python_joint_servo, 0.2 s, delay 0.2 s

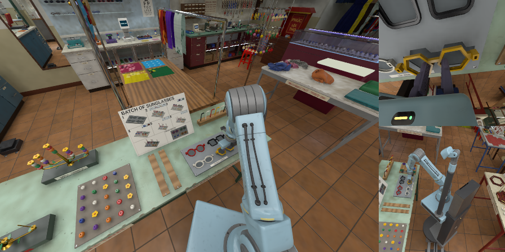R joints -27 46 -22 111 25 34 106, 533 88 35, 0 0 -100, 72 -69 0, 25. Torso joints 551. Base. Head 15 46. Camera 18 205 713, 67 18 -72, 26 -97 0
arm.servo_j([-0.466, 0.799, -0.387, 1.938, 0.429, 0.601, 1.850])
arm.gripper.move(0.025)
torso.move(0.551)
base.move(0.000, 0.000, 0.000)
head.move(0.258, 0.802)

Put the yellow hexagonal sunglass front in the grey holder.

arm.servo_j([-0.470, 0.804, -0.403, 1.937, 0.438, 0.602, 1.873])
arm.gripper.move(0.000)
head.move(0.256, 0.802)
